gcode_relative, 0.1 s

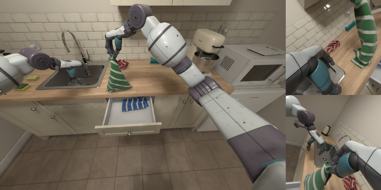R 788 114 1213, 13 23 -97, 49 83 26, 0, tips 23 53 153, 30 74 154, 6 65 156. L 794 363 1056, 16 -6 -98, -90 41 -17, 72, tips 22 -12 154, 30 -104 155, 6 -104 155. Base. Head -5 45. Camera 196 -7 1447, 70 -6 -71, -9 -100 0

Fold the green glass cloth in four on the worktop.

T1 G91 G1 X-4.7 Y-6.1 Z-5.0 A-0.4 B0.1 C-0.5 S0.0
T2 G91 G1 X0.0 Y0.0 Z0.0 A0.0 B0.0 C0.0 S71.3
